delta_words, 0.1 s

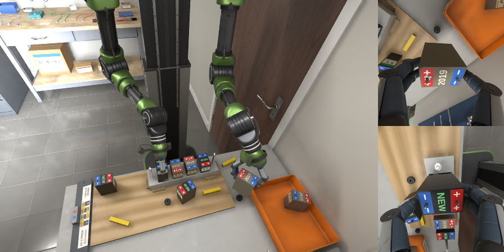R -91 745 462, -1 100 0, -27 0 96, 63, tips 0 -40 145, 12 40 147, -12 40 146. L 250 673 358, 0 97 -24, 79 -15 -59, 64, tips 0 40 145, 12 -41 147, -12 -41 146. Base. Camera 901, 3 73 68, 100 -4 0

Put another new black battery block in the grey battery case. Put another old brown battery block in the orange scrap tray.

R up 2 away 1 tipaway 0 close 15t500545483i500461489m500462489 L right 72 up 3 near 22 ccw 8 tipright 1 close 15t500456483i500540488m500540489 B500500500
